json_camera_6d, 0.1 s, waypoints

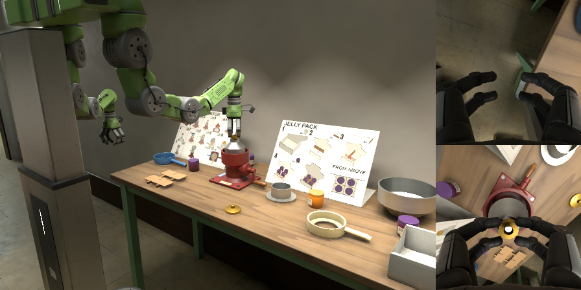R 76 -36 1401, 3 96 27, -10 27 -96, 20, tips 19 -18 130, 18 18 131, -18 18 130, -18 -18 130. L -566 -3 1698, 3 96 27, 91 8 -42, 36, tips 19 26 131, 18 -26 131, -18 -26 131, -18 26 131. Base. Camera 1344, -3 -96 -27
{"right": {"position": [0.076, -0.036, 1.401], "rotation": [0.995, -0.005, -0.104, -0.099, 0.274, -0.957], "gripper": 0.020, "thumb": [0.019, -0.018, 0.130], "index": [0.018, 0.018, 0.131], "middle": [-0.018, 0.018, 0.130], "ring": [-0.018, -0.018, 0.130]}, "left": {"position": [-0.566, -0.003, 1.698], "rotation": [0.424, -0.259, 0.868, 0.905, 0.084, -0.417], "gripper": 0.036, "thumb": [0.019, 0.026, 0.131], "index": [0.018, -0.026, 0.131], "middle": [-0.018, -0.026, 0.131], "ring": [-0.018, 0.026, 0.131]}, "base": [0.000, 0.000, 0.000]}

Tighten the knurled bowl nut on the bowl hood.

{"right": {"position": [0.076, -0.037, 1.400], "rotation": [0.999, -0.023, -0.044, -0.036, 0.272, -0.962], "gripper": 0.020, "thumb": [0.019, -0.017, 0.130], "index": [0.018, 0.018, 0.131], "middle": [-0.018, 0.018, 0.130], "ring": [-0.018, -0.017, 0.130]}, "left": {"position": [-0.565, -0.002, 1.699], "rotation": [0.421, -0.264, 0.868, 0.906, 0.071, -0.418], "gripper": 0.036, "thumb": [0.019, 0.026, 0.130], "index": [0.018, -0.026, 0.131], "middle": [-0.018, -0.026, 0.131], "ring": [-0.018, 0.026, 0.131]}, "base": [0.000, 0.000, 0.000]}
